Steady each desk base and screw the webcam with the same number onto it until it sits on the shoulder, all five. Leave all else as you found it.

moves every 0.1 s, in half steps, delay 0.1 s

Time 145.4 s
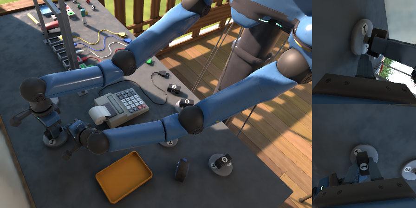C551 R420692364499600499423500563036e483645413 L429697373433551554461414533000e545659363

hold
hold
hold
R498486501501470497500
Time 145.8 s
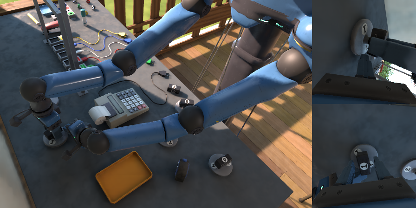C551 R421692364499600499423499563054e483645413 L429697373433551554461414533000e545659363

R499462503504420498500
R499462503502392499500
R498484501500386500500
R496500502500384500500
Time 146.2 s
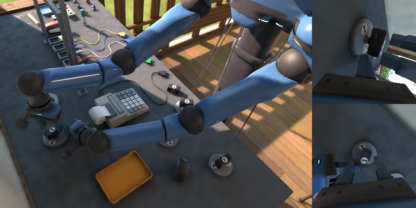C551 R421685365499600500400499495054e482644413 L429697373433551554461414533000e545658362

R496504500502384499500
R497504499502384499500
R497502499500384500500
R497504499500384500500
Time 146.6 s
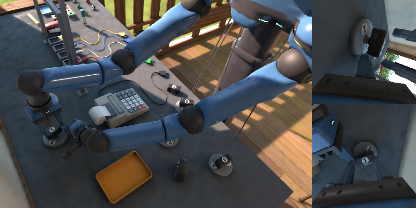C551 R421685365499600500451499413054e482644413 L429697373433551554461414533000e545659363

R495504498502384499500
R495504498502384499500
R496502497500384500500
R497502499500384500500
